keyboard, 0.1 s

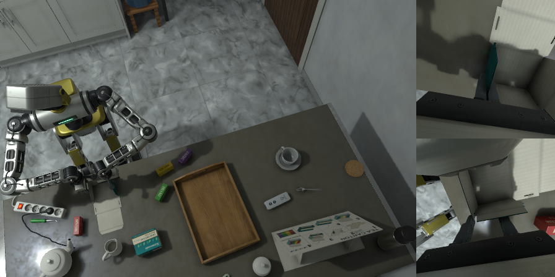R -728 1718 570, 0 100 1, 31 1 -95, 51. L -595 1737 602, 0 100 0, -96 0 -29, 1. Base. Camera 1784, -4 90 44, 100 4 0

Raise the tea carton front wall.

R> d1 s3 x1 L> x1
